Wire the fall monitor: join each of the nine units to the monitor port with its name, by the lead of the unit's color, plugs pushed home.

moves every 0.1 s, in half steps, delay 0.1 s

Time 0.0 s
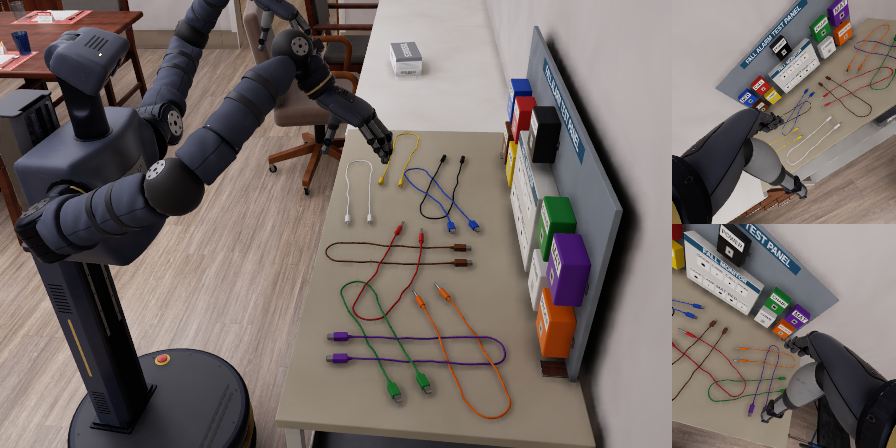C535 R504637509500600500598500480096t515488623i521606624m504606625r487607622l472604602e429626462 L463625626500600500402500521096t515512623i521394624m504394625r487393622l472396602e395629672

hold
Lm500502500
Li498500500m500519499r500511501l500502501
Li496500500m500544485r500542494l502524507
Li495500500m501555462r502563467l506554496
Lm502540457r503550448l507561468
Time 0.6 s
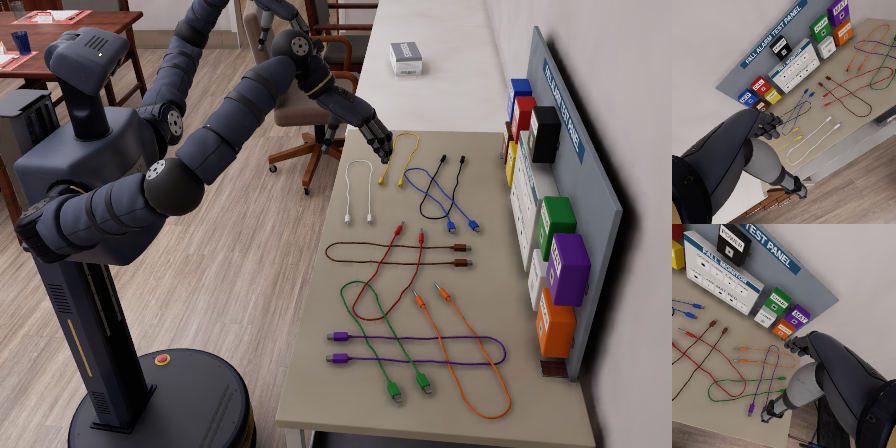C535 R504637509500600500598500480096t515488623i521606624m504606625r487607622l472604602e429626462 L463625626500600500402500521085t515512623i518395624m504429617r487424620l473412608e395629672

Li498500500m502517470l505538455
Lm501504488l501511465
Lm500501494l500500486
Lm500500495r500500498l501500496
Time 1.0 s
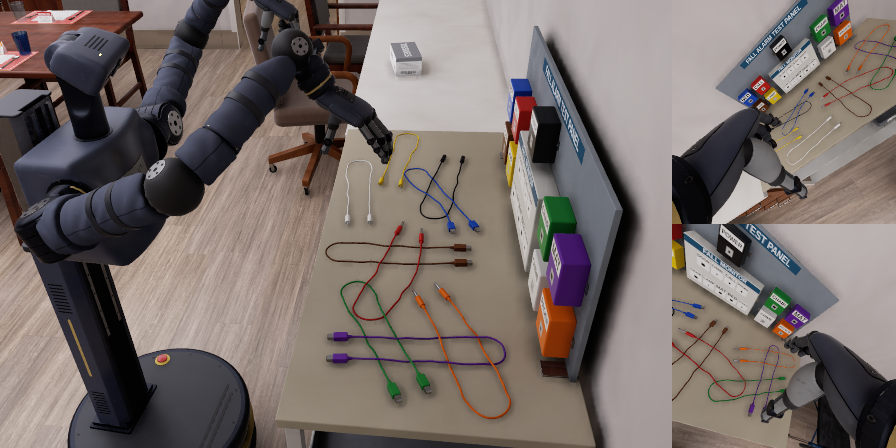C535 R504637509500600500598500480096t515488623i521606624m504606625r487607622l472604602e429626462 L463625626500600500402500521072t515512623i515395624m506457579r490461571l478462564e395629672

Rm500498500 Lr500499496l501499497
Ri498500500m500481499r500489501l500498501 Ll500499497
Ri496500500m500456485r500458494l502476507 Lr500500498l500499498
Ri495500500m502445462r502437467l506446496 Lr500500499
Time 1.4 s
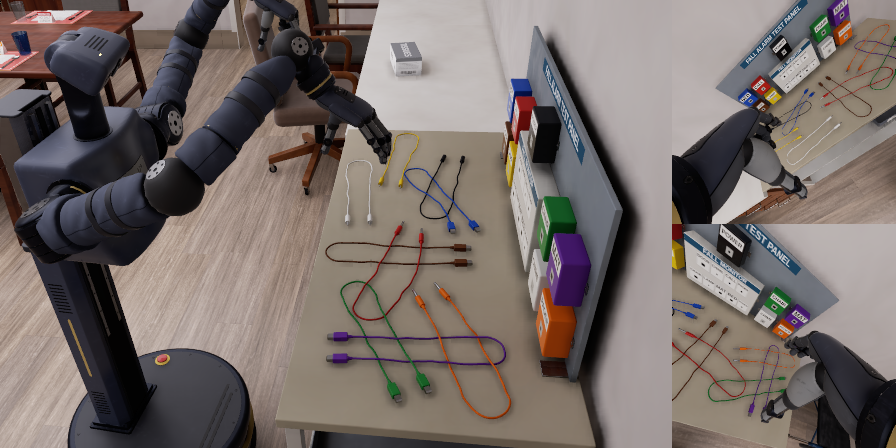C535 R504637509500600500598500480096t515488623i520606624m504593625r487599622l472602603e429626462 L463625626500600500402500521072t515512623i515394624m506456574r490460567l479461560e395629672

Rm502460457r503450448l507439468
Ri498500500m502483470l505462455
Rm501496487l501489465
Rm500499494l500501487
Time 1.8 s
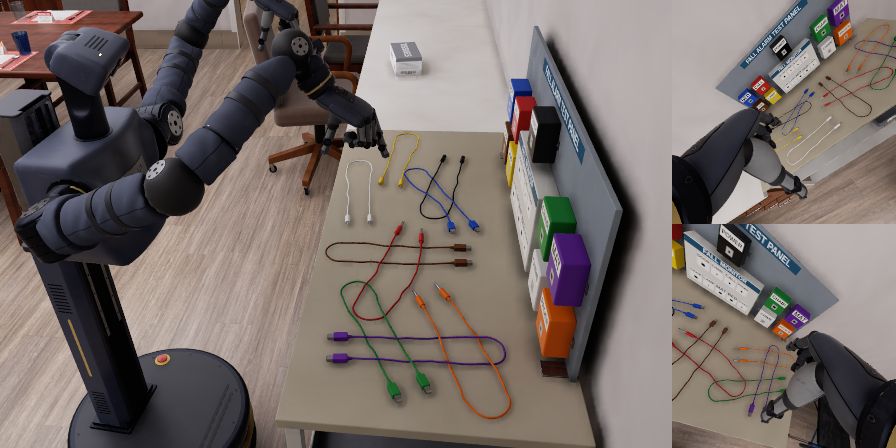C535 R504637509500600500598500480071t515488623i516605624m506544580r490539572l479537570e429626462 L463625626500600500402500521072t515512623i515394624m506456574r490460566l479461560e395629672

Rm500500495r500501495l501500495
Rl501501496 B500500504
Rr500500498l501500498 B500500514
Rr500500499l500501499 B500500528
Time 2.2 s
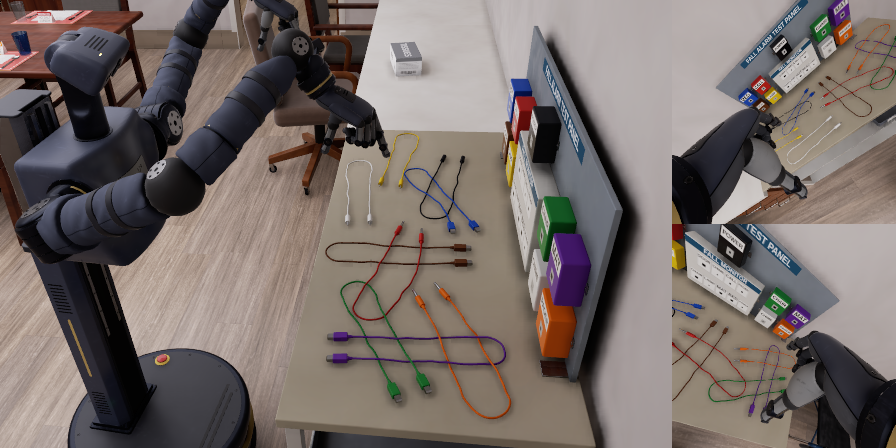C535 R504637509500600500598500481072t515488623i515605624m506544574r490540567l479538560e430626462 L462625626500600500402500520072t515512623i515394624m506456574r490460566l479461560e395629672

R499500504 L498500503 B500500541
B500500552
R499498504 L498500503 B500500562
L498500503 B500500569
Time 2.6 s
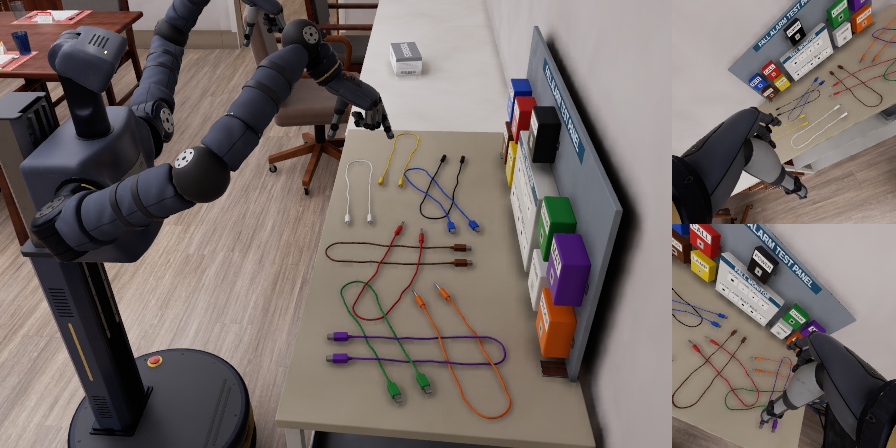C535 R507637530500600500600500494072t515488623i515606624m506544574r490540566l479539560e439626471 L450625640500600500400500507072t515512623i515394624m506456574r490460566l479461560e380629676

R499500502 B500500573
R499500502 B500500574
B500500573
B500500570
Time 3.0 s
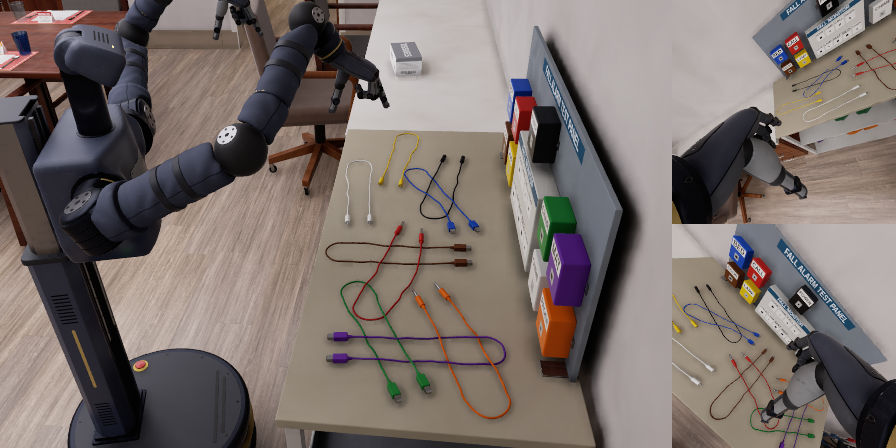C535 R507637565500600500599500516072t515488623i515606624m506544574r490540566l479539560e453626492 L427625659500600500401500485072t515512623i515394624m506456574r490460566l479461560e351630679

B500500564
B500500555
B500500544
R501500496 L502498497 B500500531
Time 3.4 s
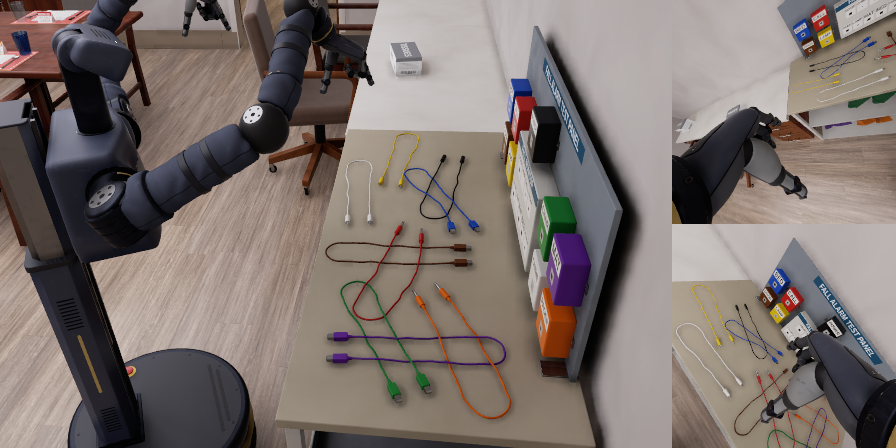C535 R501637592500600500594500534072t515488623i515606624m506544574r490540566l479539560e461626512 L405625671500600500406500467072t515512623i515394624m506456574r490460566l479461560e326630676

B500500518
R504500495 L504500495 B502500506
R504500495 L505500496 B511500500
B526500498
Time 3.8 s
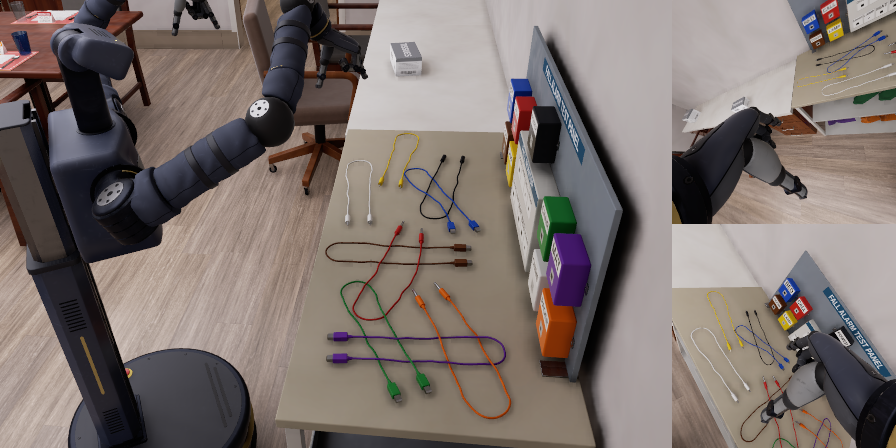C535 R499636599500600500592500538072t515488623i515606624m506544574r490540566l479539560e463626519 L399625673500600500407500462072t515512623i515394624m506456574r490460566l479461560e317630674

L508502503 B540500499
B550500499
B557500500
B559500500
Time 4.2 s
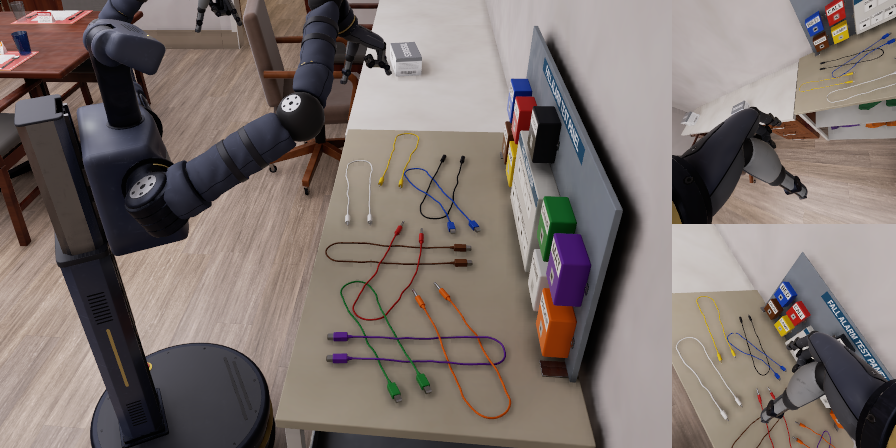C535 R517637605500600500593500538072t515488623i515606624m506544574r490540566l479539560e478626524 L417625680500600500407500463072t515512623i515394624m506456574r490460566l479461560e332629680

B556500500
B549500499
B539500500
B525500500
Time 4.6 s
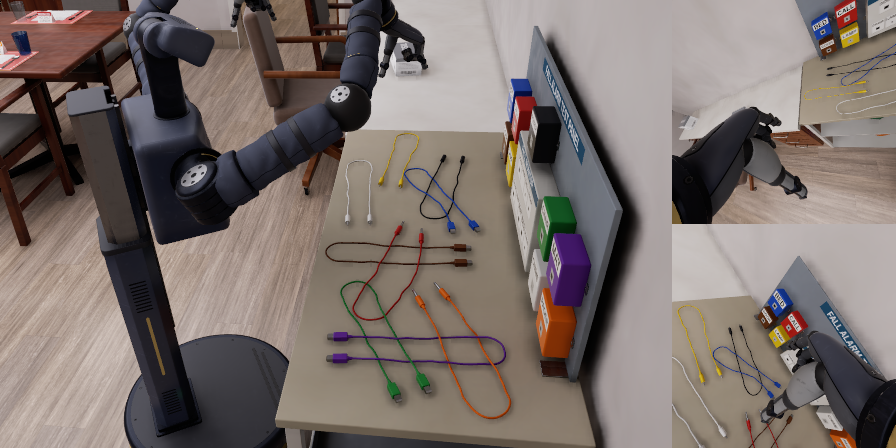C535 R539637614500600500593500538072t515488623i515606624m506544574r490540566l479539560e500626533 L439625689500600500407500463072t515512623i515394624m506456574r490460566l479461560e355629689

B510500500
hold
hold
hold
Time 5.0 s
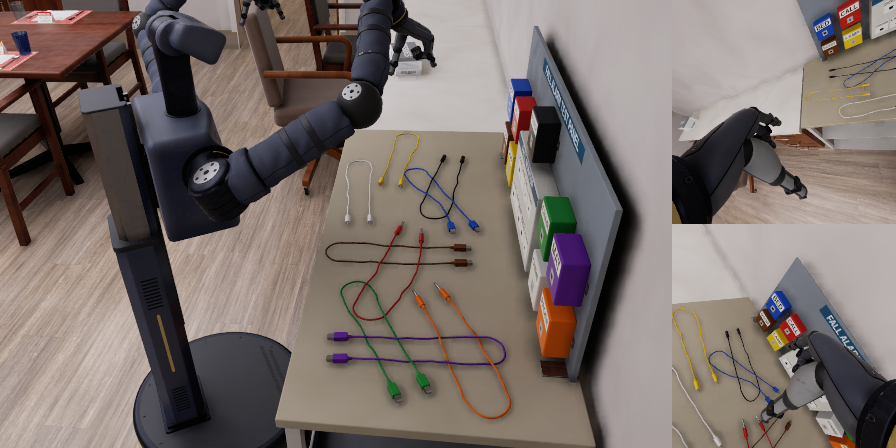C535 R542637615500600500593500538072t515488623i515606624m506544574r490540566l479539560e506626536 L442625690500600500407500463072t515512623i515394624m506456574r490460566l479461560e361629691

hold
hold
hold
hold
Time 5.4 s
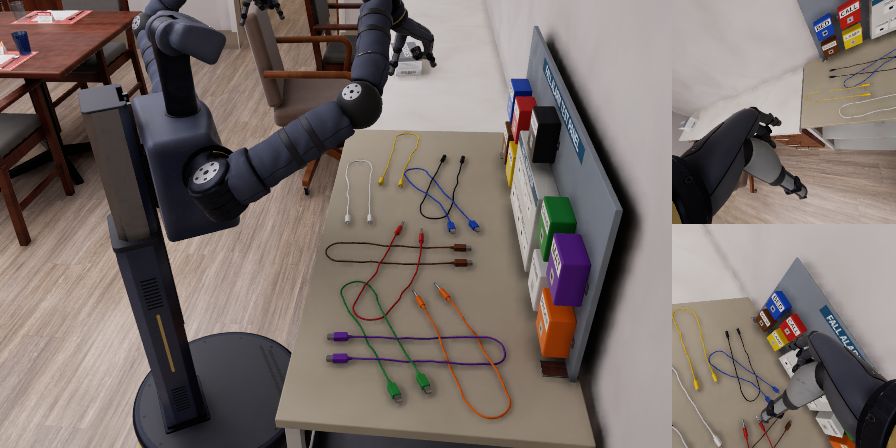C535 R542637616500600500593500538072t515488623i515606624m506544574r490540566l479539560e506626535 L443625690500600500407500463072t515512623i515394624m506456574r490460566l479461560e361629691

hold
hold
R495518474506500502500t500504501i500496501
R486534442512502504500t500512501i500489501
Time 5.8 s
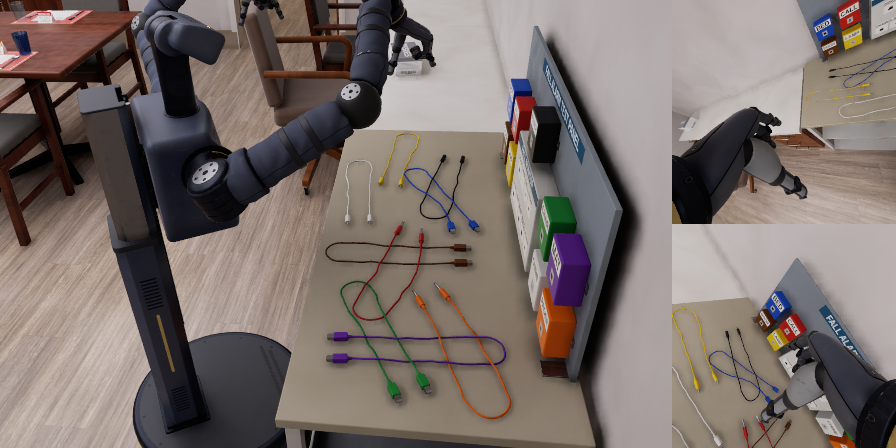C535 R542637615500600500593500538071t515488623i515605624m506544574r490540566l479539560e506626535 L443625690500600500407500463072t515512623i515394624m506456574r490460566l479461560e361629691

R479546414517504508500i500488501
R474554401518502509500t500511499i500487495
R472562394520502510500t500510493i500487487
R469566392521502508500t500513486i500487483
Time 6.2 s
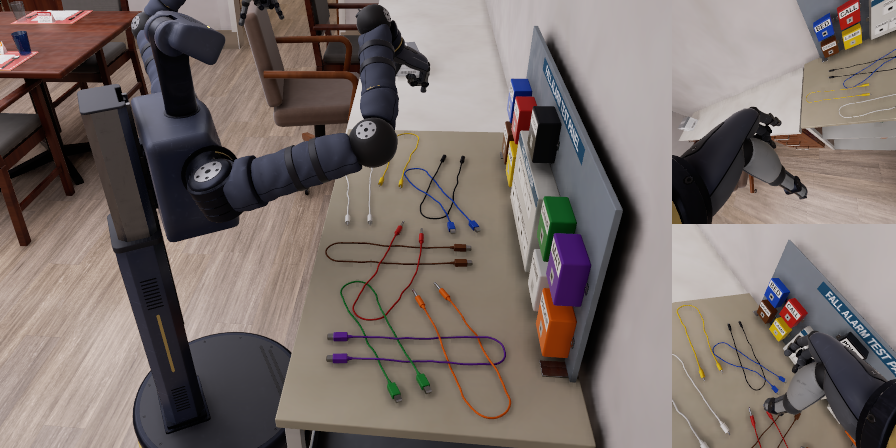C535 R537648597496599513593499536048t515502624i515588622m506544574r490540566l479539560e512635513 L443625690500600500407500463072t515512623i515394624m506456574r490460566l479461560e361629691

R468566389521504508500t501511484i501490488
R469566387522504511500t501512489i501490495
R470566390522502511500t501512495i501490499
R469566392521502508500t501510498i501495500
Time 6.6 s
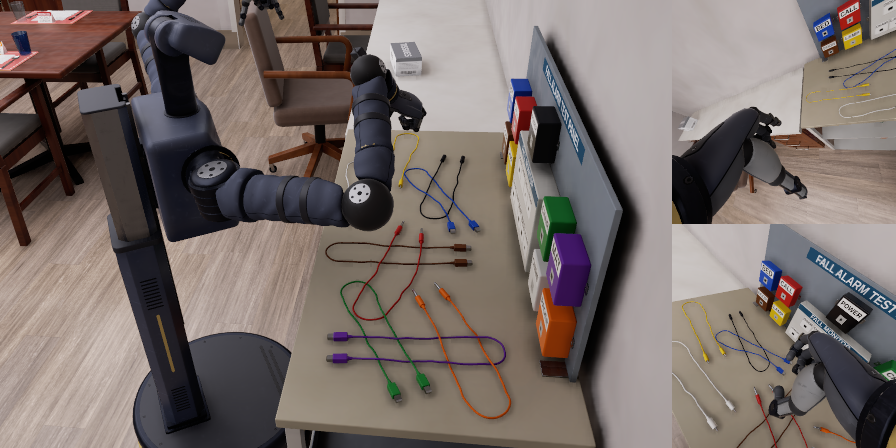C535 R530662574490595529594500533025t516518607i516573608m506544574r490540566l479539560e508651482 L443625690500600500407500463072t515512623i515394624m506456574r490460566l479461560e361629691

R471564396520502507500t500503499i500497500
R472558404520502507500
R478548419517502508500
R484536438512502507500t500502500i500499500
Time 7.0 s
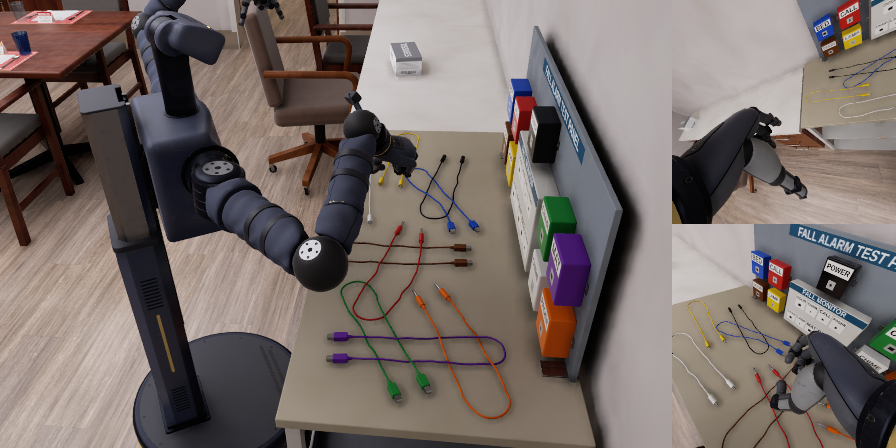C535 R524675553486589544595500532017t517524606i517568608m506544574r490540566l479539560e487661454 L443625690500600500407500463072t515512623i515394624m506456574r490460566l479461560e361629691

R491520466t500503499i501495498m500500499r500500499l500500499
R498508489t500501500i500499500m500500501r499500500
R503502500500500500500t501503499i501496499m500500499r500500499
R502500501t501500501i500502501m500500501r500500501
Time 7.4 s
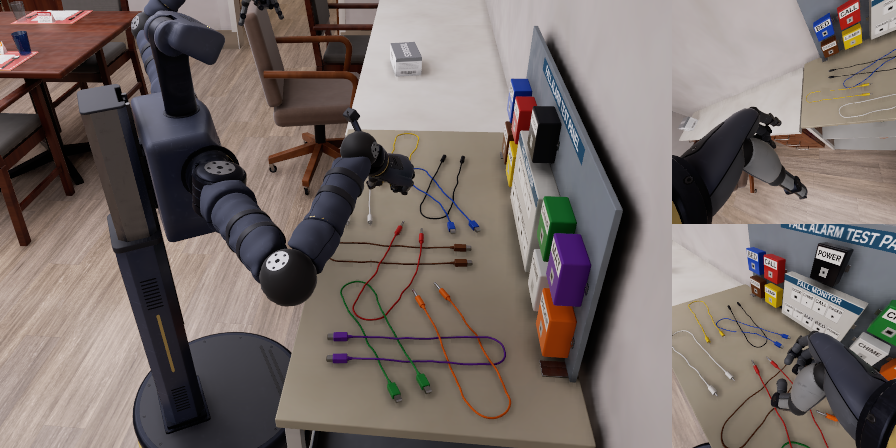C535 R522679546484587547595500531014t517526606i517566607m506543574r490540566l479539559e474661445 L443625690500600500407500463072t515512623i515394624m506456574r490460566l479461560e361629691

hold
B500500499
B500500490
B500500473
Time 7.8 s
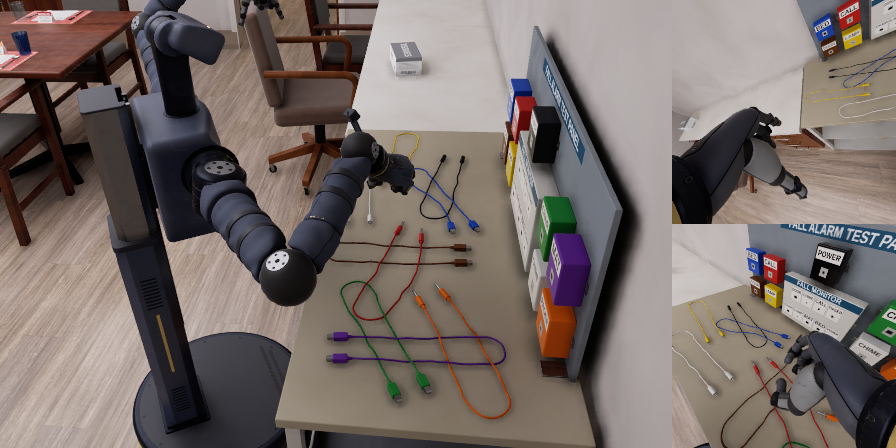C535 R522679546484587548595500531014t517526607i518567608m506543575r490540567l479539559e474661445 L443625690500600500407500463072t515512623i515394624m506456574r490460566l479461560e361629691

R501500498 L503500500 B500500455
R501500496 B500500443
L504498495 B500500439
R500500497 B500500441
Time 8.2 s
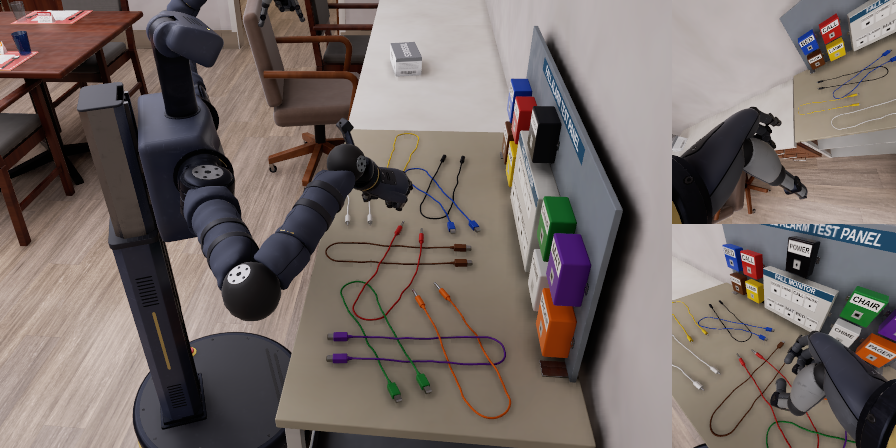C535 R519679529491587549599500517014t518526607i518567608m506543575r490540567l479539559e459661437 L461625682500600500403500476072t515512623i515394624m506456574r490460566l479461560e376629694

B500500450
R499500502 B500500465
L498500503 B500500484
R499500504 L496500505
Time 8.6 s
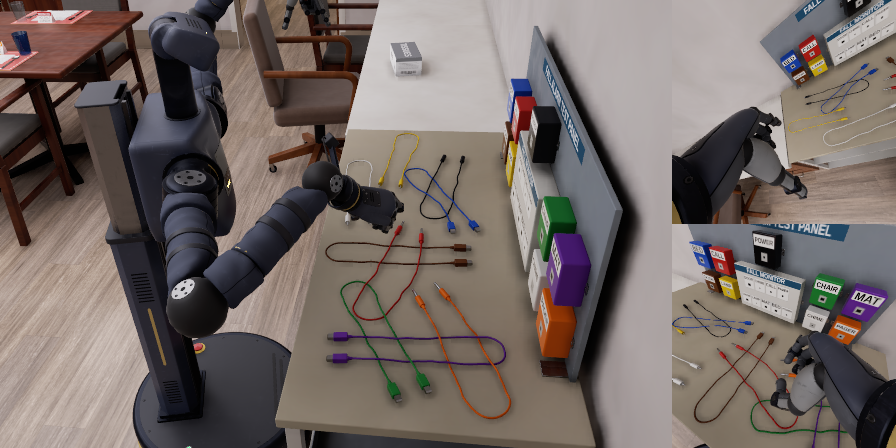C535 R513679512498586550600500504014t517526607i518567608m506543575r490540567l479539559e439661428 L476625672500600500401500489072t515512623i515394624m506456574r490460566l479461560e396629696

hold
L499502502
hold
R501500498
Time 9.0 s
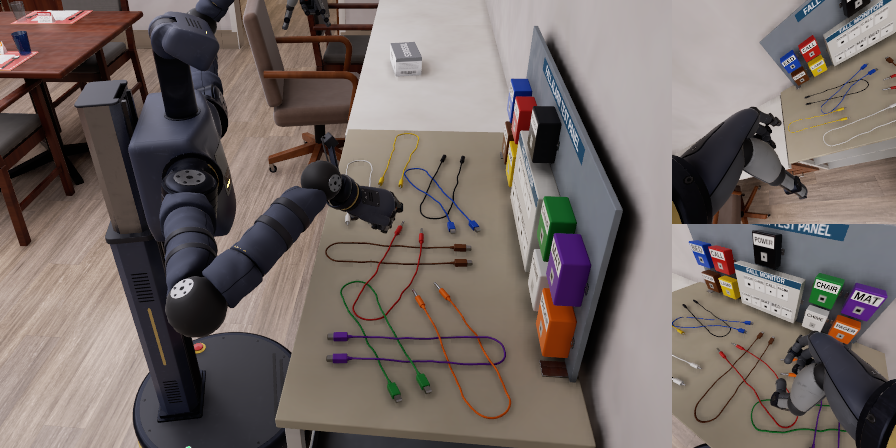C535 R513679513498587550600500504014t517526607i518567608m506543575r490540567l479539559e439661428 L475625673500600500401500489072t515512623i515394624m506456574r490460566l479461560e397629696

hold
hold
Lt500498501i500502501
Lt500490502i500510502
Lt500488501i500512501
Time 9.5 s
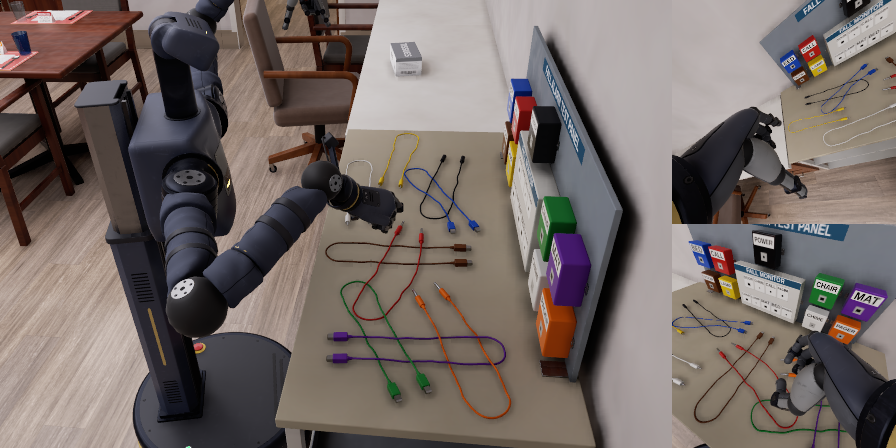C535 R513679513498587550600500504014t518526607i518567608m506543575r490540567l479539559e439661428 L475625673500600500401500489070t515511623i515396624m506456574r490460566l479461560e397629696

Lt500487501i500511500
Li500506498
Li500509488
Lt500499497i501512482
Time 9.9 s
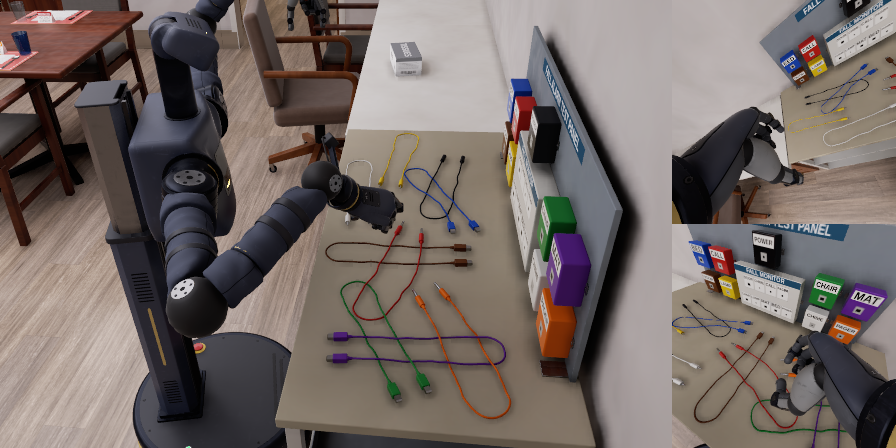C535 R513679513498587550600500504014t517526607i518567608m506543575r490540567l479539559e439661428 L475625673500600500401500489047t515496626i515411625m506456574r490460566l479461560e397629696

Lt500495493i501510485
Lt500491486i501509493
Lt501490484i501510499
Lt500490488i500505499
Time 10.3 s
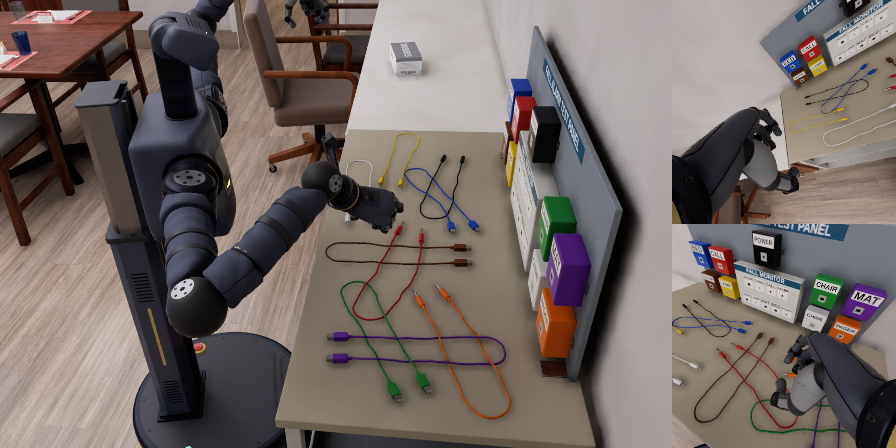C535 R513679513498587550600500504014t517526607i518567608m506543575r490540567l479539559e439661428 L475625673500600500401500489032t516488615i517426608m506456574r490460566l479461560e397629696

Lt501490494i500504499
Lt501490498i500502500
Lt500496499i501508498m500500499r500500499l500500499
Lt499505500i500501500m500500499l500499500
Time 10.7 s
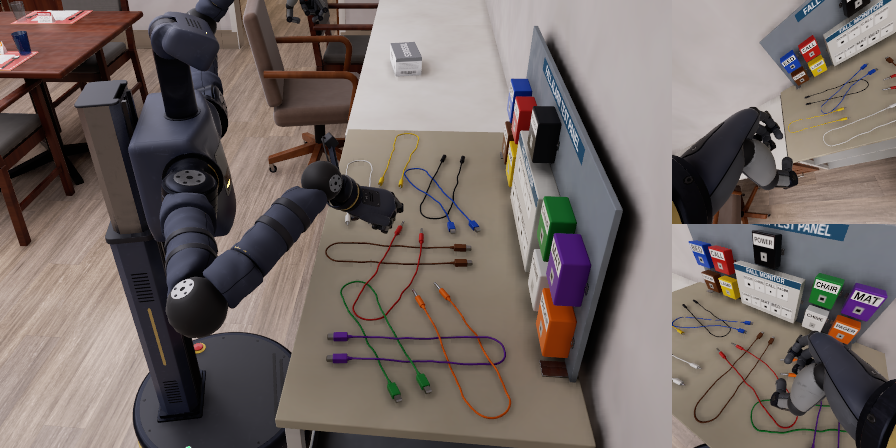C535 R513679513498587550600500504014t518526607i518567608m506543575r490540567l479539559e439661428 L475625673500600500401500489017t517476606i517432608m506456574r490460566l479461560e397629696

Lt500499500m500500501l500500501
Lt501493498i501505498m500500499l500500499
Lt500501500i500499501m500500501l500501500
Lt501499500i500499500
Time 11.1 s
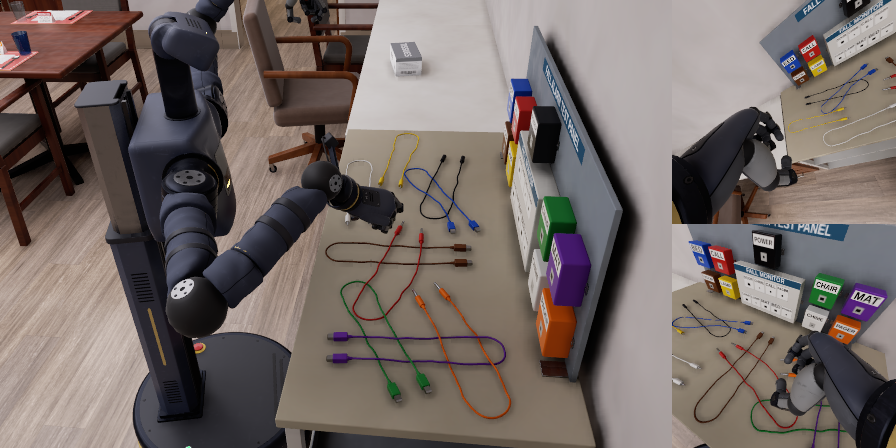C535 R513679513498587550600500504014t518526607i518567608m506543575r490540567l479539559e439661428 L475625673500600500401500489012t517474605i518436606m506457574r490460566l479461559e397629696

Li499496501m500500501r500500501l500500501
hold
Lt500499500
L502502501
L504506505497500500500
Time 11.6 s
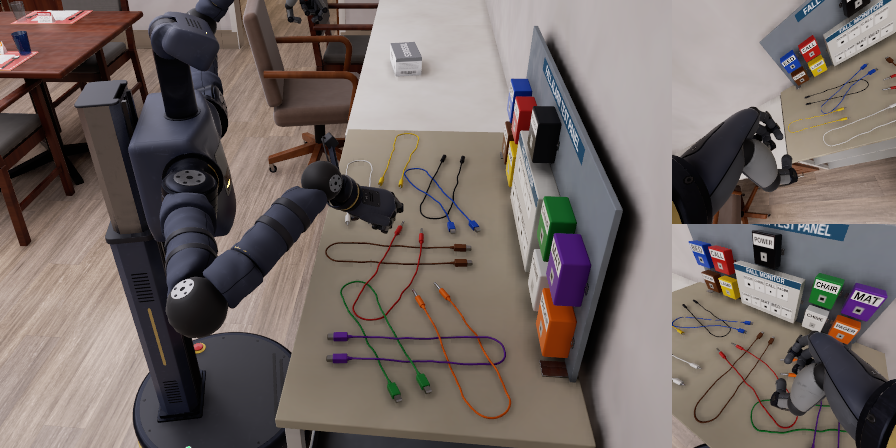C535 R513679513498587550600500504014t518526607i518567608m506543575r490540567l479539559e439661428 L475625673500600500401500489015t518474606i517433607m506457574r490460566l479461560e397629696

L507512510496500499500
L511520518493500500500e498516506
L516528522490500500500e495520506
L521536526488500499500e496526509
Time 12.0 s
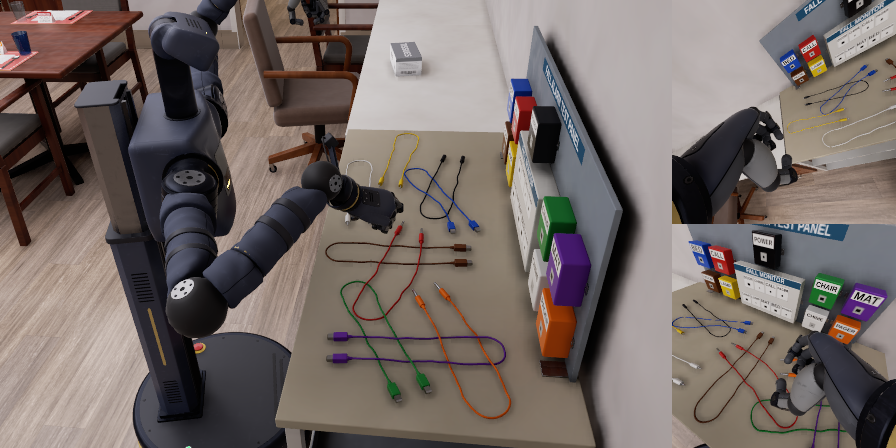C535 R513679513498587550600500504014t518526607i518567608m506543575r490540567l479539559e439661428 L477628675500600497401500489014t517474606i517433607m506457574r490460566l479461560e397632697

L526544529487500498500e499534512
L529554532484500498500e502542514
L533564532481502498500e505546514
L538572529481504498500e508548513
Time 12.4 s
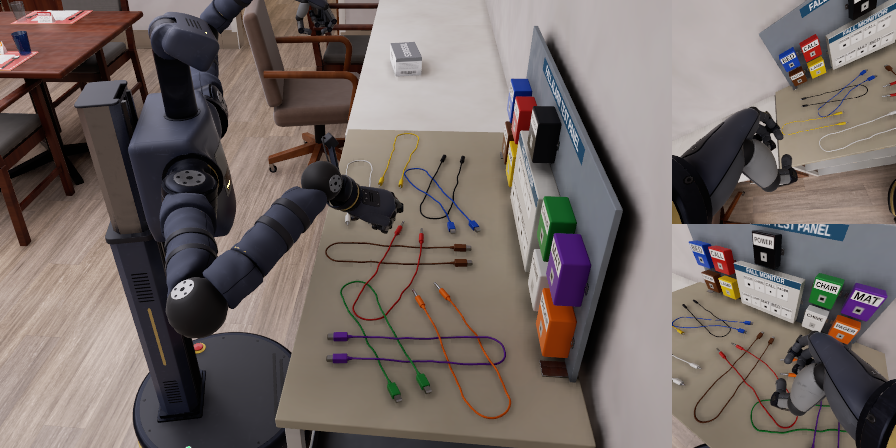C535 R513679513498587550600500504014t517526607i518567608m506543575r490540567l479539559e439661428 L482637680501599486401499489014t517474606i517433607m506457574r490460566l479461560e397639699

L543580522481504498500e510554513
L546588515481504498500e516556512
L551594508480504500500e520558510
L554600498480506500500e527558510
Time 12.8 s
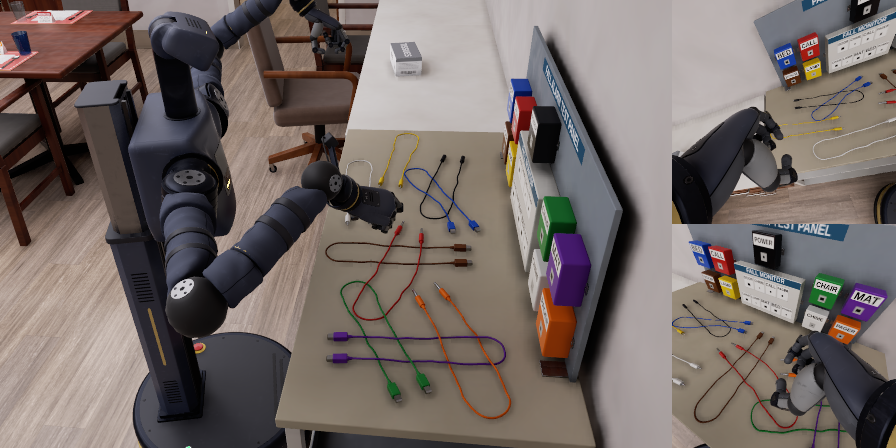C535 R513679513498587550600500504014t518526607i518567608m506543575r490540567l479539559e439661428 L491655685501596472400499493014t517474606i517432607m506457574r490460566l479461560e399650702

L557604487481508498500e529558504
Re500500500 L558604476484510498500e533554502
L556606465486510499500e539552502
L556600455487510498500e541544498
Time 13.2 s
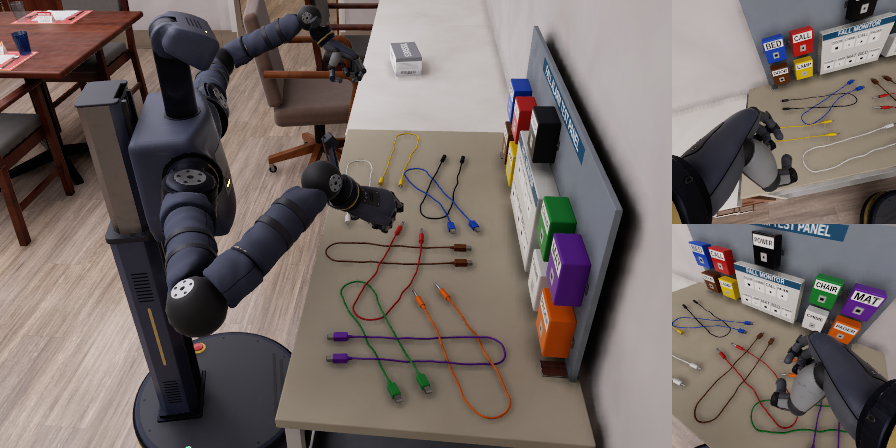C535 R513679513498587550600500504014t518526607i518567608m506543575r490540567l479539559e439661428 L503677682499591458400498499014t517474606i517432607m506457574r490460566l479461560e406663703

L552600447488512499500e541542496
L548596439490512500500e545536493
L542590434493512500500e544536491
L536582432496512499500e543530489
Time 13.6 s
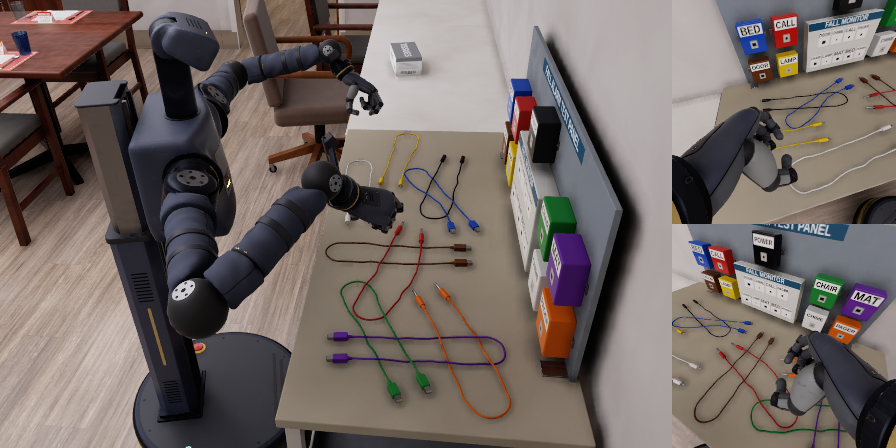C535 R513679513498587550600500504014t518526607i518567608m506543575r490540567l479539559e439662428 L515698670495587450400499508014t517474606i517432607m506457574r490460566l479461560e415672702

L530576433497512500500e543520489
L525568436498512499500e540516490
L520558443498512499500e536518489
L514550448500510500500e531518488
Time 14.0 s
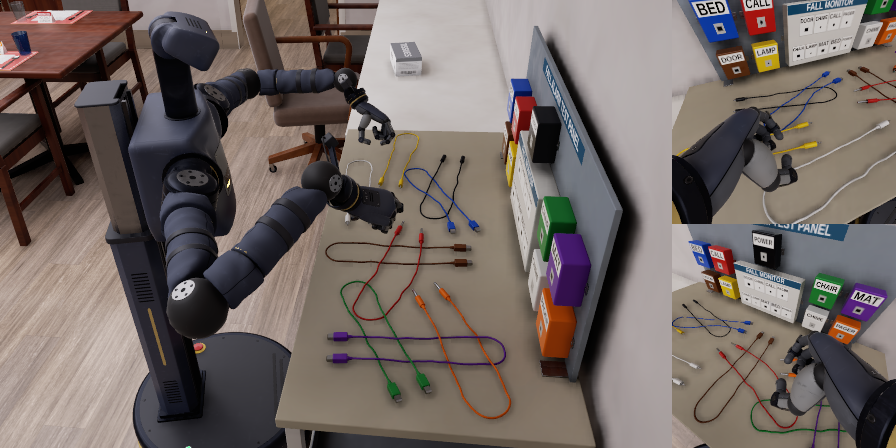C535 R513679513498587550600500504014t518526607i518567608m506543575r490540567l479539559e439661428 L522715656490585449402500518014t517474606i517432607m506457574r490460566l479461560e425678700

L511542456501508498500e527510490
L509534464501508498500e523504492
L508524473501506498500e518506493
L503514482e511504496
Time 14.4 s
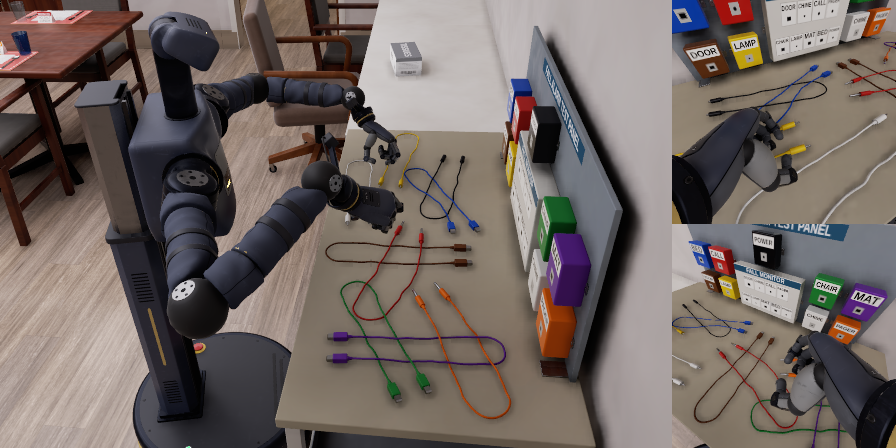C535 R513679513498587550600500504014t517526607i518567608m506543575r490540567l479539559e439661428 L525725646487585450403500525014t517474606i517432607m506457574r490460566l479461560e431680698

L500508490500502500500e507502498
Le503498500
hold
hold
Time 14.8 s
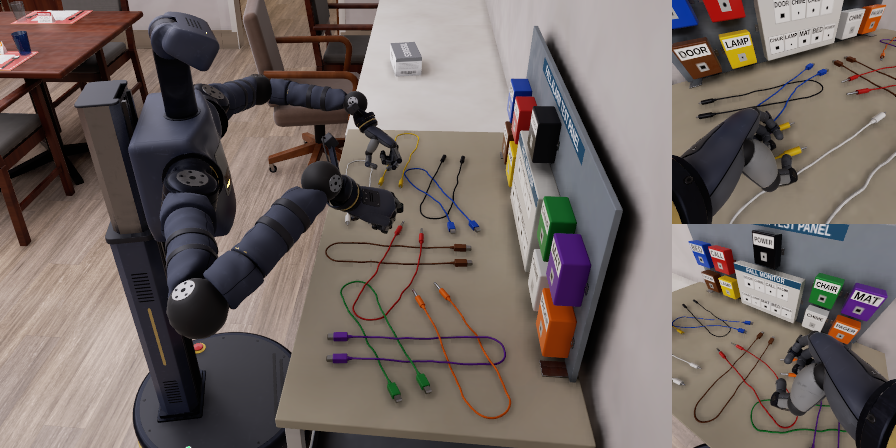C535 R513679513498587550600500504014t518526607i518567608m506543575r490540567l479539559e439661428 L525727643486586450404500527014t517474606i517432607m506457574r490460566l479461560e433681697

hold
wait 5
L499514492503498500500
L499530484
L498534486503498500500
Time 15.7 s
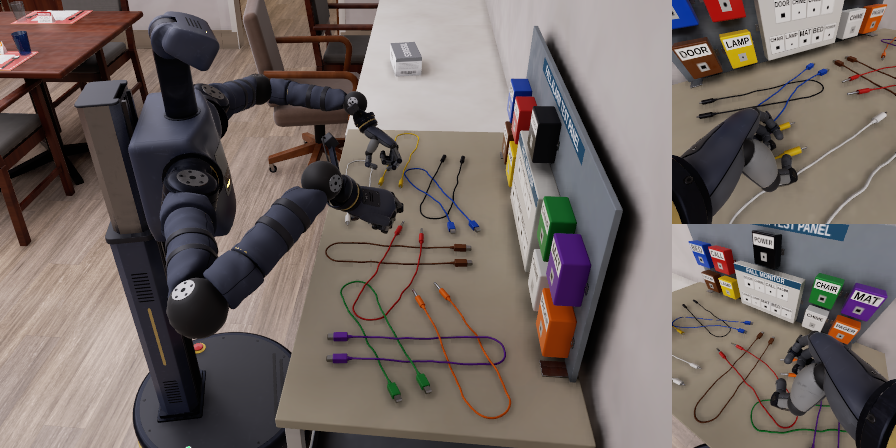C535 R513679513498587550600500504014t518526607i518567608m506543575r490540567l479539559e439661428 L525728643487586451403500526014t517474606i517432607m506457574r490460566l479461560e432681697

L500528493
L500516497
hold
hold
